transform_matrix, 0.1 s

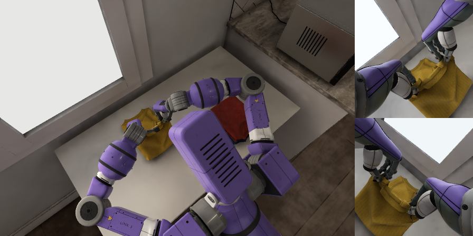R 554 -60 152, -9 5 -99, 97 25 -8, 1, tips 16 33 125, 21 49 125, 7 50 126, -13 47 122. L 545 64 152, -9 -5 -99, -97 25 8, 0, tips 16 -43 122, 20 -59 126, 4 -56 125, -13 -52 121. Base. Camera 79 220 1114, 39 -31 -87, -63 -78 -1
right matrix: -0.244 0.965 -0.091 0.554 0.967 0.250 0.052 -0.060 0.073 -0.075 -0.994 0.152; gripper: 0.001; thumb: 0.016 0.033 0.125; index: 0.021 0.049 0.125; middle: 0.007 0.050 0.126; ring: -0.013 0.047 0.122
left matrix: -0.241 -0.966 -0.091 0.545 -0.968 0.247 -0.051 0.064 0.071 0.076 -0.995 0.152; gripper: 0.000; thumb: 0.016 -0.043 0.122; index: 0.020 -0.059 0.126; middle: 0.004 -0.056 0.125; ring: -0.013 -0.052 0.121
base: 0.000 0.000 0.000

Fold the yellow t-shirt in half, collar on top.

right matrix: -0.242 0.963 -0.118 0.571 0.967 0.249 0.049 -0.059 0.077 -0.103 -0.992 0.139; gripper: 0.000; thumb: 0.019 0.069 0.109; index: 0.018 0.029 0.115; middle: 0.005 0.039 0.120
left matrix: -0.239 -0.964 -0.118 0.562 -0.968 0.247 -0.054 0.064 0.081 0.102 -0.992 0.139; thumb: 0.019 -0.068 0.109; index: 0.020 -0.040 0.117; middle: 0.004 -0.048 0.121
